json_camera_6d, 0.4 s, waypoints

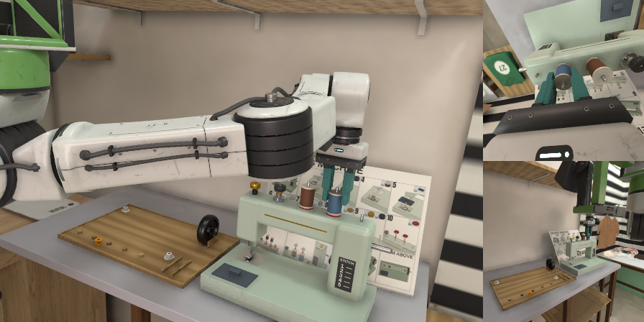R 204 76 828, -6 96 27, -86 -18 47, 31. Base. Camera 540, 6 -96 -27
{"arm": {"position": [0.204, 0.076, 0.828], "rotation": [-0.503, 0.207, -0.839, -0.862, -0.185, 0.472], "gripper": 0.031}, "base": [0.000, 0.000, 0.000]}

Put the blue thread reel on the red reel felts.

{"arm": {"position": [0.205, 0.077, 0.829], "rotation": [-0.503, 0.207, -0.839, -0.862, -0.185, 0.471], "gripper": 0.041}, "base": [0.000, 0.000, 0.000]}
